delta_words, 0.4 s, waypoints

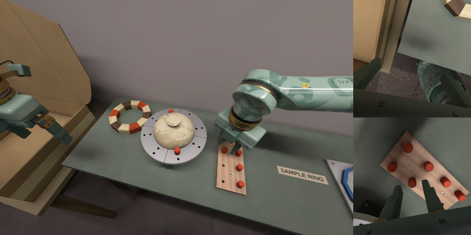R 159 376 206, -1 100 -1, 65 0 -76, 36. L -335 282 183, 0 100 0, 99 0 -15, 110. Base. Camera 431, 0 76 65, 100 0 0

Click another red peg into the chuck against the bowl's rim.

R left 1 down 24 near 2 L right 0 tipaway 0 B500500500
